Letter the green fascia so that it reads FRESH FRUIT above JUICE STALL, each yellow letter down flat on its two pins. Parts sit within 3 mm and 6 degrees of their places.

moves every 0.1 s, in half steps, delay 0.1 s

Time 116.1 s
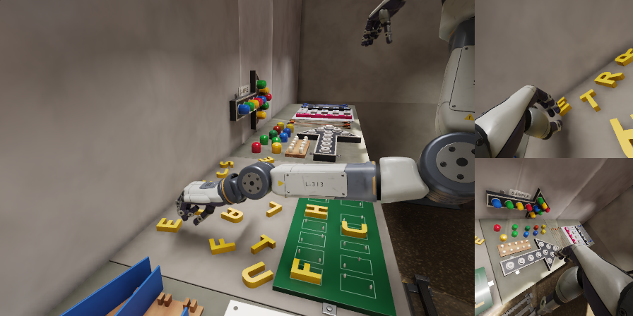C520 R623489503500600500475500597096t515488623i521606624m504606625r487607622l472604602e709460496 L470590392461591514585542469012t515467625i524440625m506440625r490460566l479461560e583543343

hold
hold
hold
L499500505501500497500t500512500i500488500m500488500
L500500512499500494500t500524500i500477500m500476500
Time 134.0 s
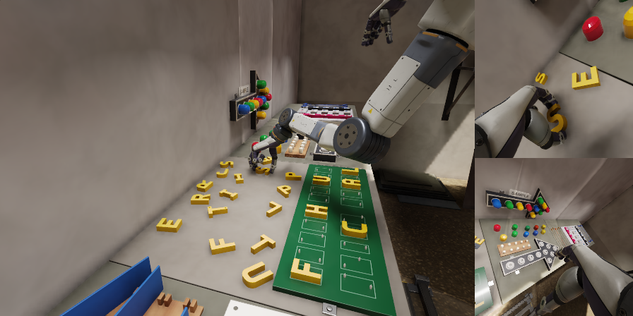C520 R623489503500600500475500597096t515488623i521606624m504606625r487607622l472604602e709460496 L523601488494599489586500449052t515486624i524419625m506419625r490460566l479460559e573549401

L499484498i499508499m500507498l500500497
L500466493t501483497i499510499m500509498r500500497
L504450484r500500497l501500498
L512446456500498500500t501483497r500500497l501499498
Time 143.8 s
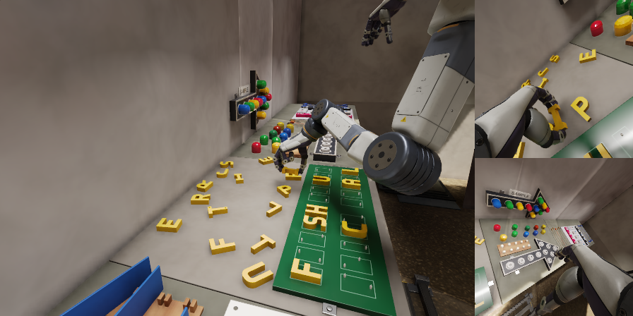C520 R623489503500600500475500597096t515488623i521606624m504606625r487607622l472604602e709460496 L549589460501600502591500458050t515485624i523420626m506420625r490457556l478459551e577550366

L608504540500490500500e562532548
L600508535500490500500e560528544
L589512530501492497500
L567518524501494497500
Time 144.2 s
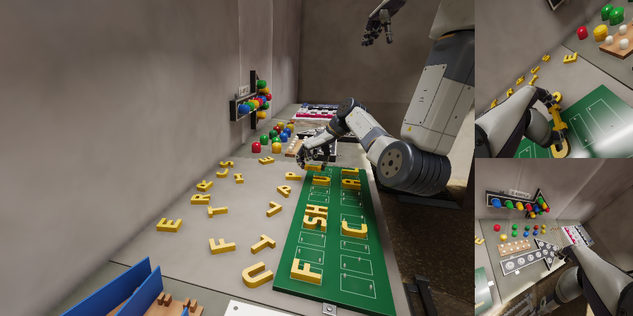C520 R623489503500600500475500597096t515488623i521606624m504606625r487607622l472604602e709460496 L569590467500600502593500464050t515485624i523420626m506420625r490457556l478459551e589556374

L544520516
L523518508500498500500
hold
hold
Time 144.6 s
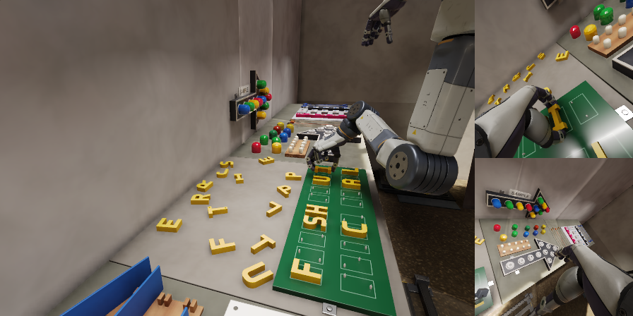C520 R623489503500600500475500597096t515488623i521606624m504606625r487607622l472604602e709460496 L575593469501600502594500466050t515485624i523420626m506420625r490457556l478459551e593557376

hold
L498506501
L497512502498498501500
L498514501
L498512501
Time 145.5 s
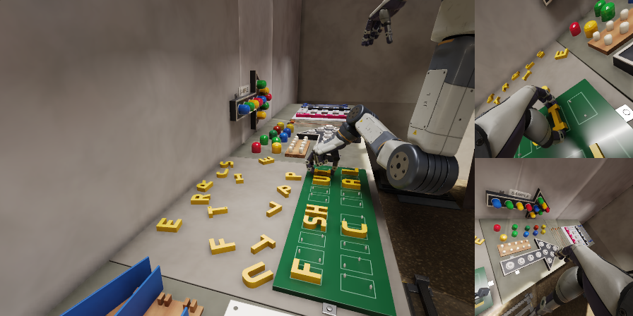C520 R623489503500600500475500597096t515488623i521606624m504606625r487607622l472604602e709460496 L574596469500600502594500466050t515485624i523420625m506420625r490457556l478459551e594557377

L499518498
L499518498
L500514500
hold
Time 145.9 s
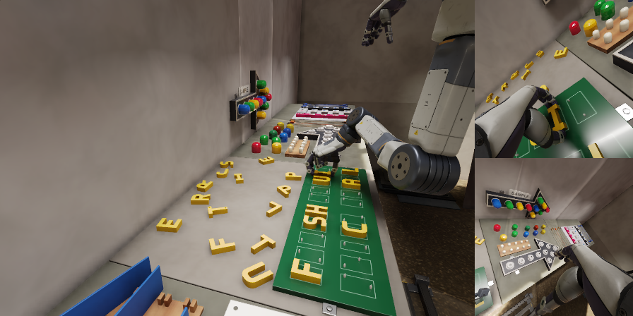C520 R623489502500600500475500597096t515488623i521606624m504606625r487607622l472604602e709460496 L574598469500600502594501467050t515486624i523421625m506420625r490457556l478459551e594557376

hold
hold
L499510498t500491499i500504499m500504499
L499506498t500499500i500499500m500500501
L499504498t500502500i500498500m500498500
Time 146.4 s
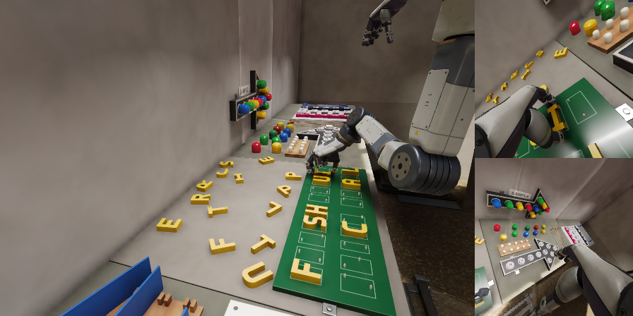C520 R623489502500600500475500597096t515488623i521606624m504606625r487607622l472604602e709460496 L574598469500600502594500467051t515486624i524420625m506420625r490457556l478459551e594557376

Lt500504500i500496500m500496500
L500502500t500505500i500495500m500494500r500501502l500501501
L500498500t500505500m500494500r501503503l501502505
L500488500t500505500i500498500m500494500r500502506l500501504
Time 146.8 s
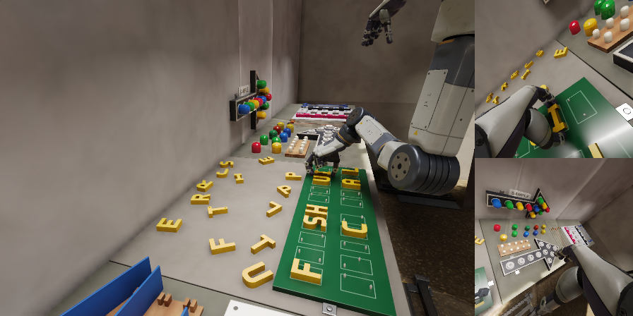C520 R623489503500600500475500597096t515488623i521606624m504606625r487607622l472604602e709460496 L574598469501600502594500467062t515492624i524415625m506414625r490460558l478460553e594557376

L498476501t500493500i500507500m500505501r500501509l501501508
L485460506501500502500t500487500i500512500m500511500r500500507e484496509
L468450513502500503500i500512500m500512500e473496518
L437454527502500508500t500489500i500512500m500512500e460492527
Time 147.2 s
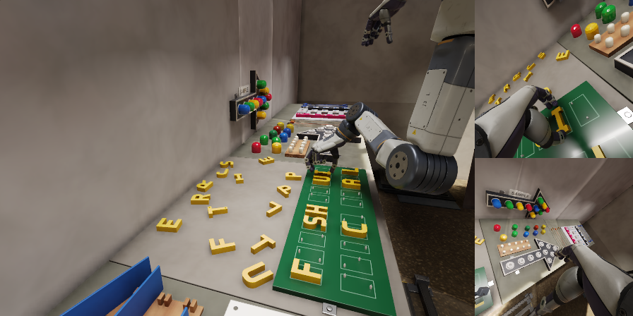C520 R623489503500600500475500597096t515488623i521606624m504606625r487607622l472604602e709460496 L572591470499600502594501466043t515482624i524425625m506423625r490460566l479461560e592557378

L411472537502500512500t500491500i500512500m500512500e454490533
L392486545504500516500t500491500i500511500m500512500e449486536
L387496548504500516500t500490500i500505500m500505500
L389500547504500516500t500497500i500504500m500505500
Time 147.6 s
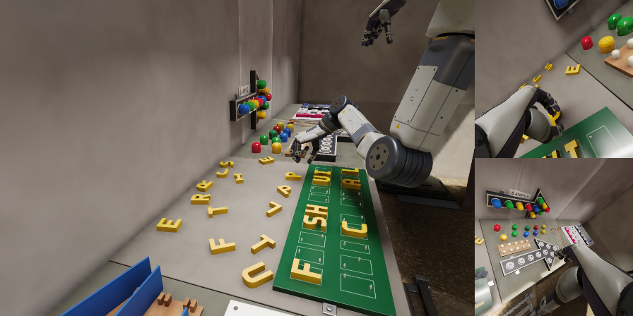C520 R623489503500600500475500597096t515488623i521606624m504606625r487607622l472604602e709460496 L551588480490599505594511467018t515470624i524437625m506436625r490460566l479461560e583555385

L391500546504500516500t500496500
L388498546505500518500t500499500m500502500
L391500546507500517500t501492498i499504499m500504499r500500498l500500498
L388500546507500517500t500497499i500501499m500502499r500500499l500500499e457474541
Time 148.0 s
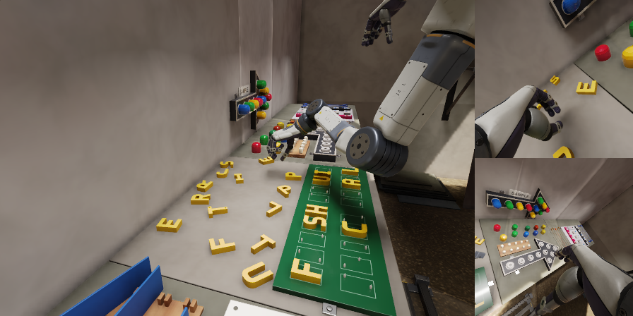C520 R623489503500600500475500597096t515488623i521606624m504606625r487607622l472604602e709460496 L529588489479598508592522467010t515466624i523441625m506440625r490460565l479461559e575551393

L389502547504502516500t500499500i500499500m500501500r500500501
L389500547504502516500t499502501m500499501r500500501l500500501
L389502547504500516500t500502501
L391504546507500517500
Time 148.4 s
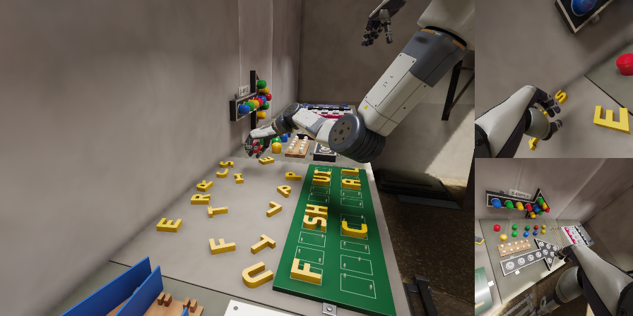C520 R623489503500600500475500597096t515488623i521606624m504606625r487607622l472604602e709460496 L510588497471595511589531467012t515467624i524439625m506439626r490460566l478461559e568545403

L392510545505500518500
L405516540504502516500
L422522533504500511500
L448528523502500508500
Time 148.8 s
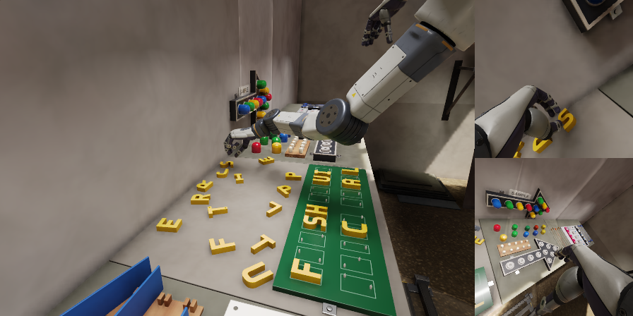C520 R623489503500600500475500597096t515488623i521606624m504606625r487607622l472604602e709460496 L491590505462592513586540468013t515467624i524439625m506439626r490460566l478461560e564538416

L471528514
L492526507
L499522503
L502522499
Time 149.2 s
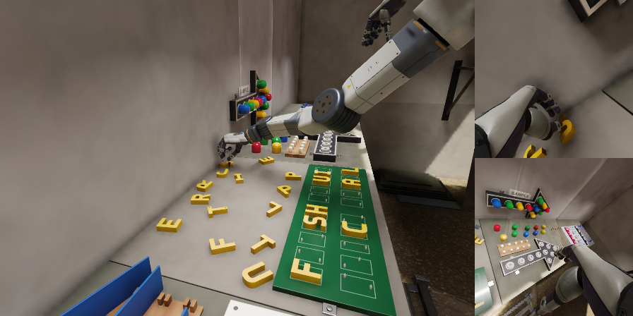C520 R623489503500600500475500597096t515488623i521606624m504606625r487607622l472604602e709460496 L487596507461591514585542469013t515467624i524439625m506439626r490460566l478461560e565534423

L500520500
L506514499
L515508498t500501500
L529504495
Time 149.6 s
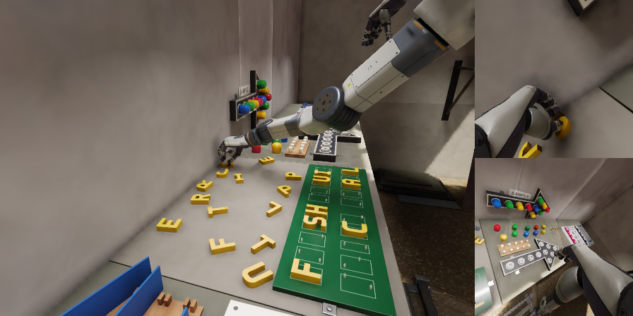C520 R623489503500600500475500597096t515488623i521606624m504606625r487607622l472604602e709460496 L488597507460591514585542469010t515464624i524439625m506439626r490460566l478461560e565535424

L539502496t500504501
L547502494t500505501
L550502495
L550502495t500506501
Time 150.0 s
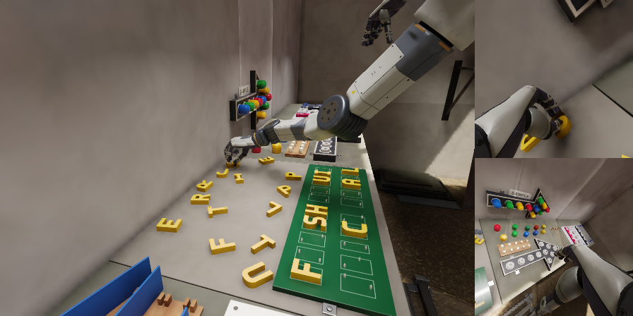C520 R623489503500600500475500597096t515488623i521606624m504606625r487607622l472604602e709460496 L496597506460591514585542469010t515465624i524439625m506439626r490460566l478461560e568540418

L545502495t500506502
L536504495t500506502
L526502497500500500500t500508502i500499500m500498500
L515492498e497506486
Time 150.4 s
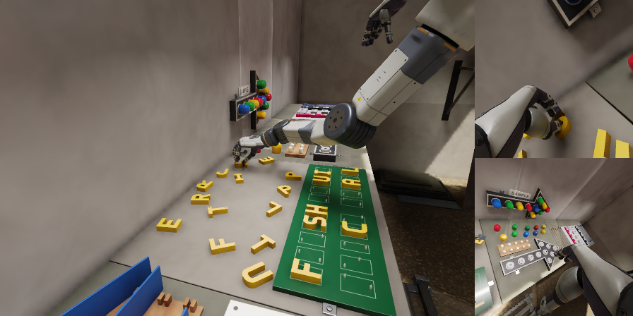C520 R623489503500600500475500597096t515488623i521606624m504606625r487607622l472604602e709460496 L503597505460591514585542469013t515466624i524439625m506439626r490460566l478461560e571543414

L506482499499500498500t500513501i500495500m500495500e491500489
L498478501499492489500t500515500i500493500m500494500
L494480501496482477500t500508500i500495500m500496500
L493484504494478469500t500506499i500491500m500491500
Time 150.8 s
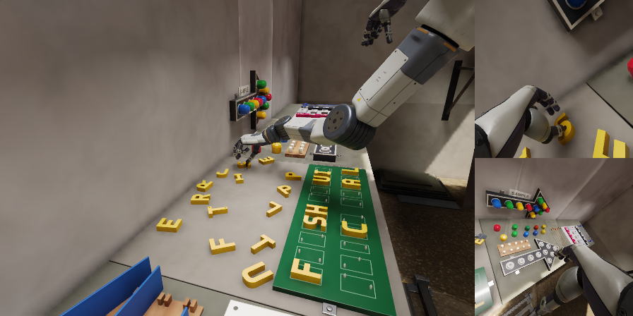C520 R623489503500600500475500597096t515488623i521606624m504606625r487607622l472604602e709460496 L504594504468594510591533474032t515480625i524433625m506433626r490460566l478461560e570542415

L495488503493476467500t500500499i500495500m500494499
L495494503496476468500t500507499i500488500m500488499
L497498502495476466500t500502500i500495500m500495500
L494502501493476467500t500512500i500486500m500486500
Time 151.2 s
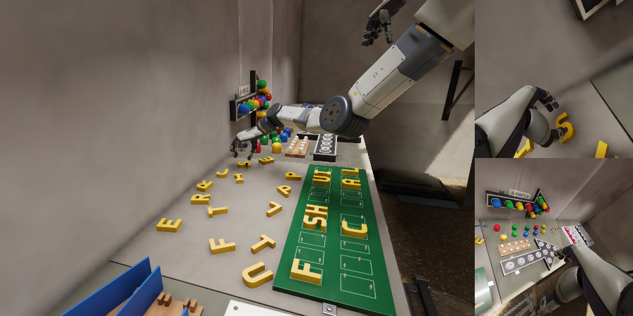C520 R623489503500600500475500597096t515488623i521606624m504606625r487607622l472604602e709460496 L504593505488599503599512488047t515484624i524422625m506422625r490460566l478461560e569537424

L495504503494478469500i500490500
L497504502495486480500m500492500
hold
hold
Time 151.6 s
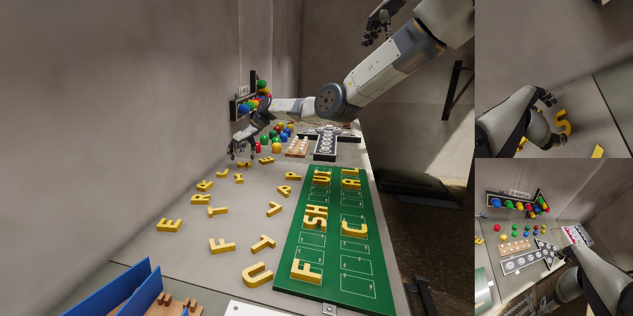C520 R623489503500600500475500597096t515488623i521606624m504606625r487607622l472604602e709460496 L503594505500600499600500496065t515493624i524413625m506413625r490460566l478461560e568531432

hold
hold
L506500499501510502500
L511504499503520501500
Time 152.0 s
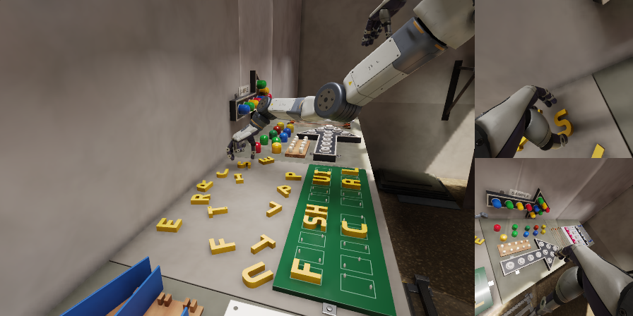C520 R623489503500600500475500597096t515488623i521606624m504606625r487607622l472604602e709460496 L504593505500600500600500493066t515493624i524413625m506413625r490460566l478461560e568531431

L511514499502522499500
L503526498500514500500
L500532500
L500532500t500493500i500506500m500506500
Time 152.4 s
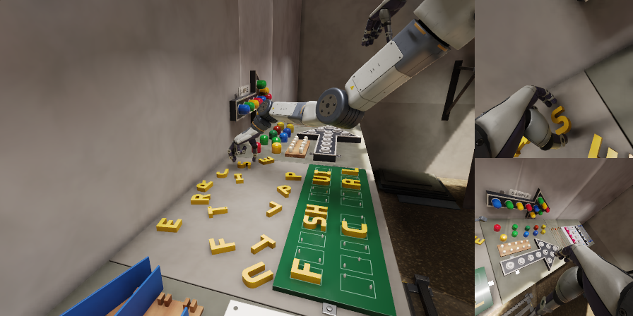C520 R623489502500600500475500597096t515488623i521606624m504606625r487607622l472604602e709460496 L505598505500600500599500484065t515493624i524413625m506413625r490460566l478461560e568534428

L501522502t500488500i500512500m500512500
L500516500t500494500i500507500m500508500
Lt501495500i500501500m500501500r500500499
Lt501489499i500502500m500502499r500500497l501500498
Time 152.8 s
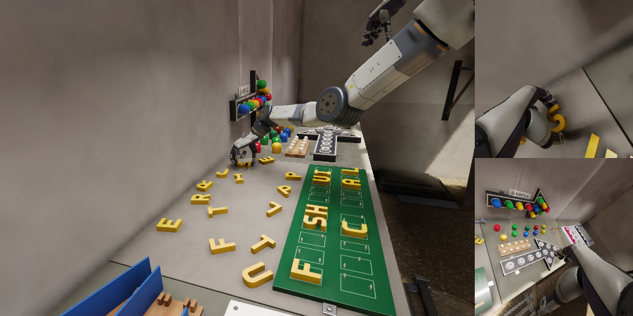C520 R623489503500600500475500597096t515488623i521606624m504606625r487607622l472604602e709460496 L505600505499600500599501484053t515487624i524419625m506419625r490460566l478461560e569533429

Lt502482497i499506499m500505498
Lt501484498i499507499m500507498r500500497l501500497
Lt501483498i499510499m500510499r500500497
L502498499m500510499r500500497l501500498
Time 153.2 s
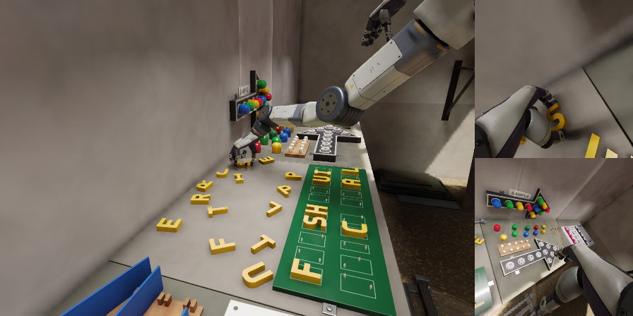C520 R623489503500600500475500597096t515488623i521606624m504606625r487607622l472604602e709460496 L505600505499600500599501484050t515485624i523419625m506419625r490460562l479461556e569533429

L502488499r500500497l500500498
L504470495r500500497l500500498
L510450490
L527446471500502500500r500499497l500499498
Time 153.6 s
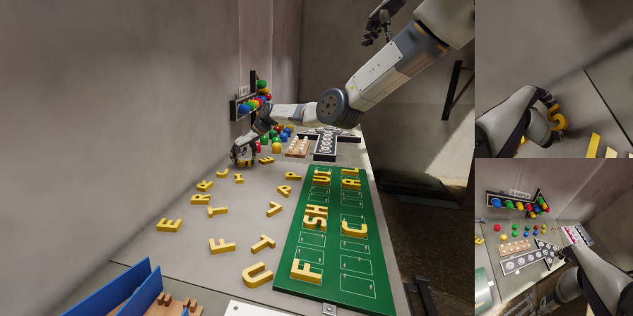C520 R623490503500600500475500597096t515488623i521606624m504606625r487607622l472604602e709460496 L506596504500600500599500484050t515485624i524420625m506420625r490460559l479461554e569535426

L552456445500504500500
L571472423500506500500
L581486412502506499500t500482497m500508498r499499499l500499498e523558388
L581496412502506499500e525548391
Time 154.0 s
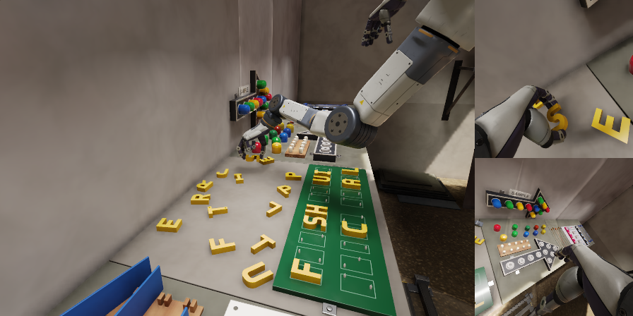C520 R623489503500600500475500597096t515488623i521606624m504606625r487607622l472604602e709460496 L517589491499600501598501481050t515485624i524420625m506420625r490459557l479459552e572546408

L581500412499506498500e528538396
L582502414499506498500t501482497r500498499l500499499e533532401
L582502414499506498500e536524401
L582502414e538518402
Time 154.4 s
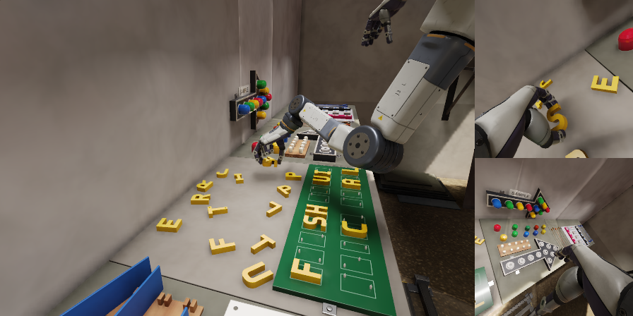C520 R623489503500600500475500597096t515488623i521606624m504606625r487607622l472604602e709460496 L533589475500600501597501477050t514485624i524420625m506420625r490457556l478458551e578553388

L582500414499504498500e539510404
L582500414499506498500e539506404
L582502414499506498500e543500402
L580502415500506500500e544494404
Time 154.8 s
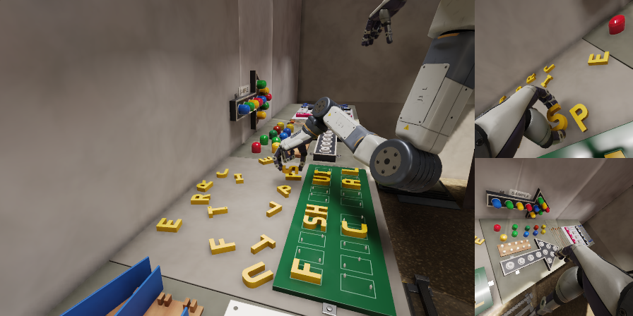C520 R623489503500600500475500597096t515488623i521606624m504606625r487607622l472604602e709460496 L550589456500600501597500474050t514485624i524420625m506420625r490457556l478458551e585554369

L580500415500506500500e544486404
L582500414500506500500e546480403
L580500415499506498500e547472404
L580502415499506498500e547464404
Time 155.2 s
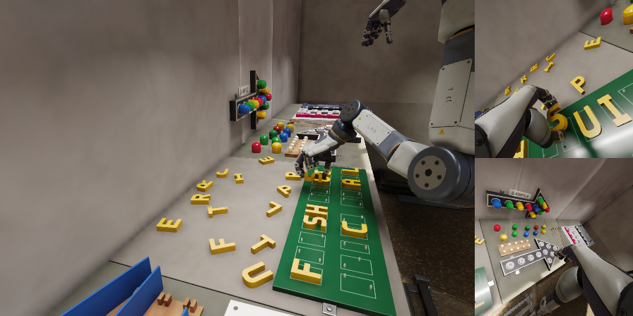C520 R623489503500600500475500597096t515488623i521606624m504606625r487607622l472604602e709460496 L563589442500600501596501471050t514485624i524420625m506420625r490457556l478458551e594551350

L582506414499506498500e547456404
L576510420e544452412
L564512431500504500500
L551516448500504500500
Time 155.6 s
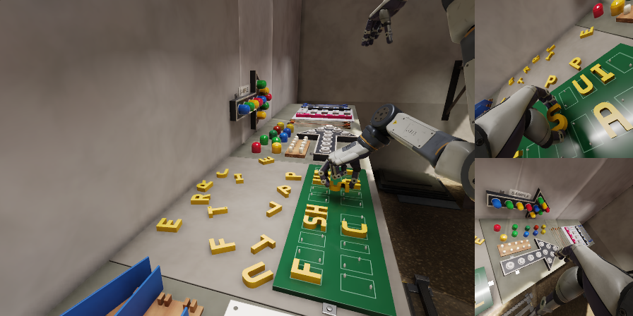C520 R623489503500600500475500597096t515488623i521606624m504606625r487607622l472604602e709460496 L577590426500600501595500468050t514485624i524420625m506420625r490457556l478458551e602542333

L534520467
L518518483
Lt503482497
hold
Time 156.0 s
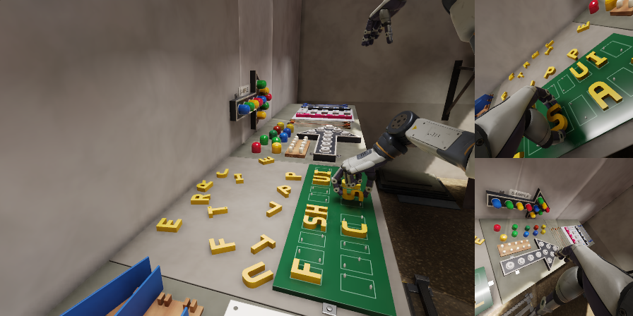C520 R623489503500600500475500597096t515488623i521606624m504606625r487607622l472604602e709460496 L582593421500600501594500466050t515485624i524420625m506420625r490457556l478458551e606538329

hold
L497506499497500499500
L497510499497498499500
L497512499
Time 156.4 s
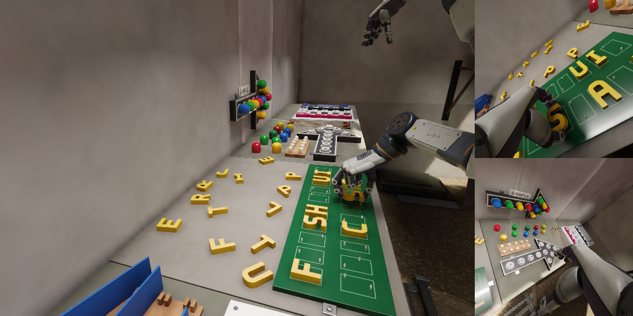C520 R623489503500600500475500597096t515488623i521606624m504606625r487607622l472604602e709460496 L582595421501600500594499467050t516485624i524420625m506420625r490457556l478458551e605539329

L498510501
L498510501t500482497
L500510500
L502512499
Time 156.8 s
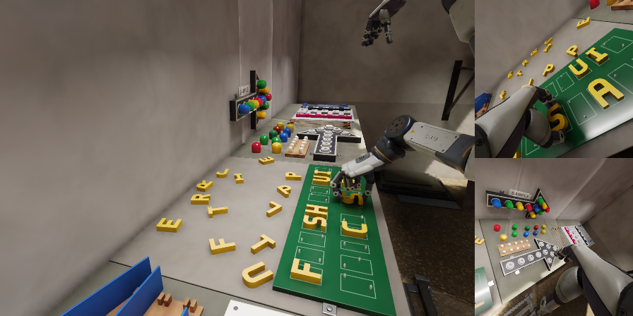C520 R623489503500600500475500597096t515488623i521606624m504606625r487607622l472604602e709460496 L582596421501600500594500467050t515485624i524420625m506420625r490457556l478458551e606539329

L500514500
L500516500
L500514500
L500514500
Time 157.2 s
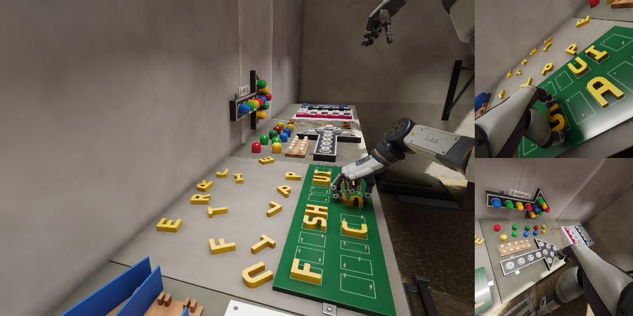C520 R623489503500600500475500597096t515488623i521606624m504606625r487607622l472604602e709460496 L582598421500600500595500467050t515485624i523420625m506420625r490457556l478458551e606539330

hold
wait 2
L499510498t501491499i500504500m500504500
L499506498t500499500i500499500m500500501
Lt500502500i500498500m500498500
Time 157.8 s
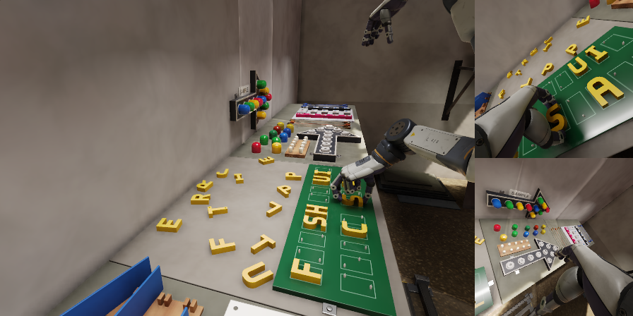C520 R623489502500600500475500597096t515488623i521606624m504606625r487607622l472604602e709460496 L582598421500600501595500467051t515486624i524420625m506420625r490457556l478458551e606539330

L500504500t500504500i500496500m500496500
L500500500t500504500i500495500m500495500
L500498500m500496500
L500488500m500497500
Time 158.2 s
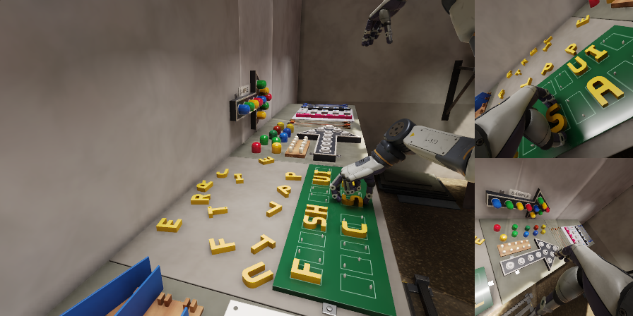C520 R623489503500600500475500597096t515488623i521606624m504606625r487607622l472604602e709460496 L582598421501600500595499467061t514491624i524415625m506415625r490457556l478458551e606539330

L497476499t501494500i500505500m500504500r500503510l501503509e491496496
L484462493500498500500i500505500e486492492
L468456484500494500500i500505500e480488489
L437462471500488500500t500496500i500505500m500505500e473482481
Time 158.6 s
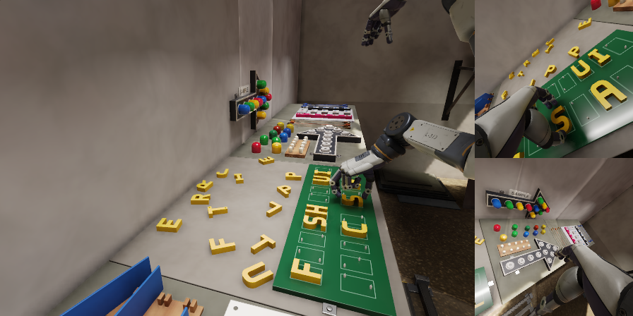C520 R623489503500600500475500597096t515488623i521606624m504606625r487607622l472604602e709460496 L579592420501600500595499469051t515485624i524419625m506419625r490460565l479461559e604538328

L413476460500484500500t500501500i500501500m500500501e467474478
L394490452500482500500t500495500i500502500m500502500l500500499e463470475
L392498449498482501500t500499500i500502500m500502500l501500500e464472477
L391502450499480503500t500495500i500503500m500504499l500500499e464474481
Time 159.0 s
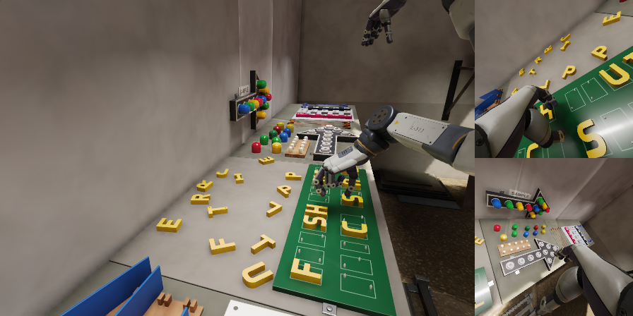C520 R623489503500600500475500597096t515488623i521606624m504606625r487607622l472604602e709460496 L558589411501600500598499481045t515482624i524423625m506422625r490460566l479461559e597533324

L392502449499480503500t500501500i500501500m500501500l500500501
L392500451500480500500m500501500
L392502449500480500500
L392502451500480500500e466484497
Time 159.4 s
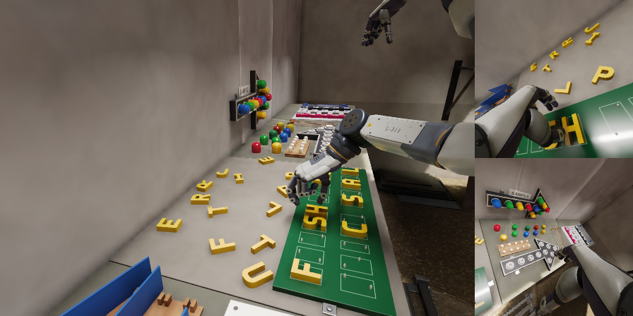C520 R623489503500600500475500597096t515488623i521606624m504606625r487607622l472604602e709460496 L537589401501600500600499494045t515483624i524423625m506423625r490460566l479461560e591529322

L392502449498480501500e462484498
L392500451498482501500e460486502
L392502449499482503500e464492505
L393502450501480502500e462494510
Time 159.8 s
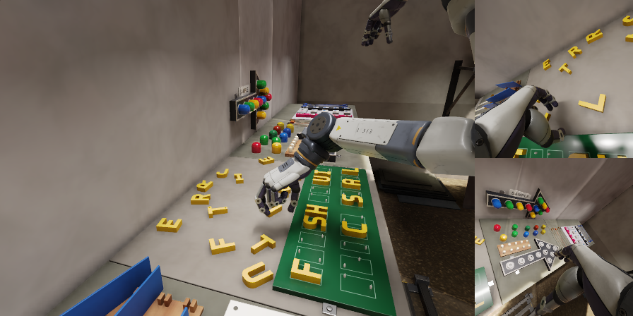C520 R623490503500600500475500597096t515488623i521606624m504606625r487607622l472604602e709460496 L517590392500600500600500506045t515483624i524423625m506424625r490460566l479461560e584526322

L392502449500480500500e460494514
L392502451500480500500e455494519
L393506450498482501500e455496521
L406510457499484503500e460500523
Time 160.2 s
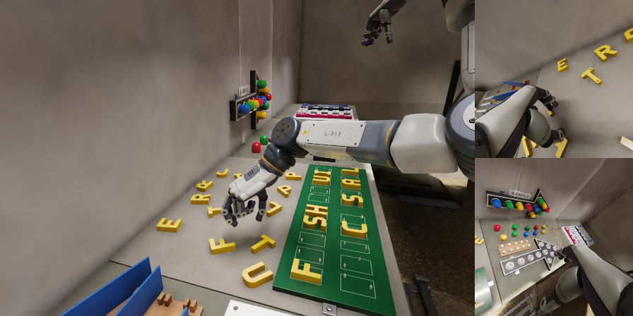C520 R623489503500600500475500597096t515488623i521606624m504606625r487607622l472604602e709460496 L499590384501600500598499518045t515483624i524423625m506424625r490460566l479461560e576525325

L422512464499486503500e466502522
L446516473498490501500
L467516482500492500500
L484512493
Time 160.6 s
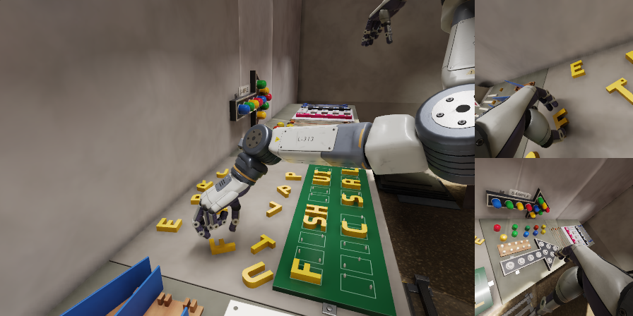C520 R623489503500600500475500597096t515488623i521606624m504606625r487607622l472604602e709460496 L486593378501600500597499525045t515483624i524423625m506424625r490460566l479461560e570525329

hold
hold
L502500499
hold
hold
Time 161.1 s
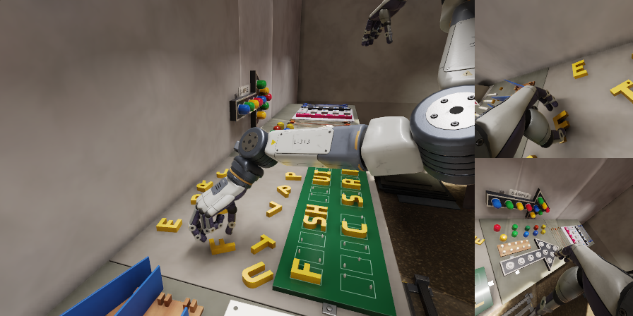C520 R623489503500600500475500597096t515488623i521606624m504606625r487607622l472604602e709460496 L486594378500600500597500526045t515483624i524423625m506424625r490460566l479461560e570526330

L500514500
L502526499
L503534501
L500530500t500494500i500506500m500506500
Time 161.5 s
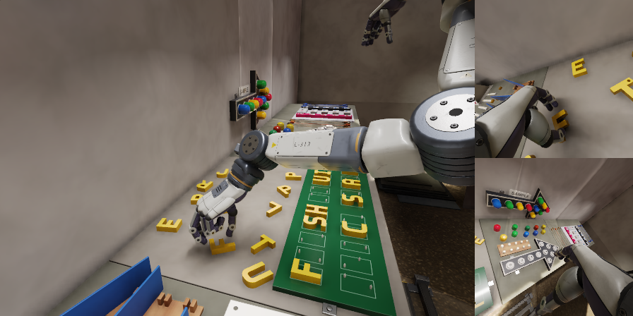C520 R623489503500600500475500597096t515488623i521606624m504606625r487607622l472604602e709460496 L486597378501600500597499526045t515483624i524423625m506424625r490460566l479461560e571527331

L499522503499502503500t500488500i500512500m500512500
L500514500i500512500
L500506500t500498500i500501500m500501500
Lt501493498i499501499m500501498r500500499l500500498
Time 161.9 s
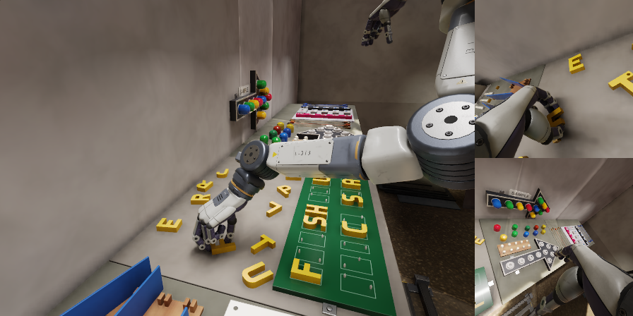C520 R623489503500600500475500597096t515488623i521606624m504606625r487607622l472604602e709460496 L486600378499600500597501525030t515477625i524432626m506432626r490460566l479461560e571529332

Lt501486496i499504498m500504497r500500497l501500497
Lt501484496i499507498m500507497
Li499509498m500509498r500500497l501499497
Lr500500497
